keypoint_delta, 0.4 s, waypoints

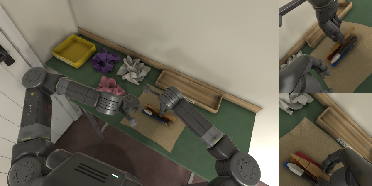R 142 721 337, -13 96 -25, 46 29 84, 16, tips 16 31 125, 25 62 126, 6 62 126, -10 43 56, -22 42 51. L -11 696 319, -3 100 -4, -68 -5 -73, 30, tips 15 -24 125, 24 -69 125, 6 -69 126, -10 -41 66, -22 -39 60. Base. Camera 775, 3 85 52, 100 -4 0

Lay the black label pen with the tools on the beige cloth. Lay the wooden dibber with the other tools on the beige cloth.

R499504501504504512491496487t502515495i498493498m500493497r500500500l501500500 L500500500497499496503500502t500500500i500500500m500500500r500500499l500500500
